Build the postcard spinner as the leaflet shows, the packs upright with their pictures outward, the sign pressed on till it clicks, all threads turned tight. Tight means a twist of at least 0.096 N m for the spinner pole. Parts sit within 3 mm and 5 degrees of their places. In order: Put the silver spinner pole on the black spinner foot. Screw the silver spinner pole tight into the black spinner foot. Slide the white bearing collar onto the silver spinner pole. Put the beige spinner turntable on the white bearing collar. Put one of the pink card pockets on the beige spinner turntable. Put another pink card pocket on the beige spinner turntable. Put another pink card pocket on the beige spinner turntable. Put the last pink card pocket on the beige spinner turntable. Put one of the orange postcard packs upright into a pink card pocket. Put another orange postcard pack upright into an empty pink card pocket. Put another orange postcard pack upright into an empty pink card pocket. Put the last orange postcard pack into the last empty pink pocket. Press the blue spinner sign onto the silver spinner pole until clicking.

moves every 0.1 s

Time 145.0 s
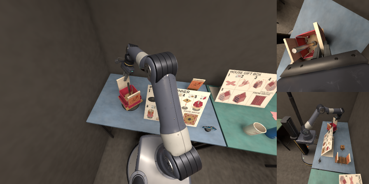C553 R469636380469592478442500582010e517556317 E510553

hold
R503502497
R505505496
R505507496
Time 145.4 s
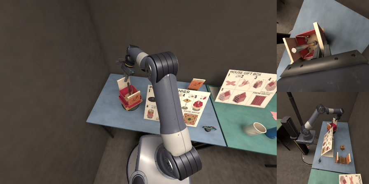C553 R470638379469592478442500582010e517555317 E510553

R503508498
R501511499
R501513499
R501513498
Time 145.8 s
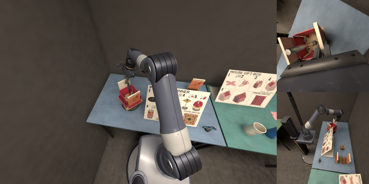C553 R470643379469592478442500582010e517557318 E510553

R501513499
R501513499
R501510499
R501505499
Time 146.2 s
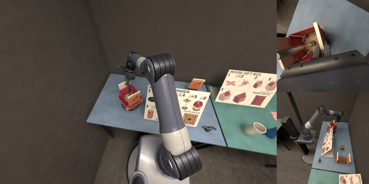C553 R470649379469592478443500582010e517559319 E510553

hold
hold
hold
hold
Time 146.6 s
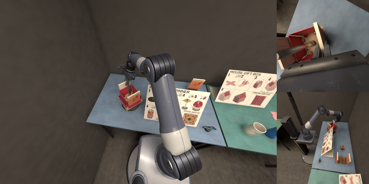C553 R470649379468592478443500582010e517559320 E510553

R501500499500500500518
hold
hold
hold
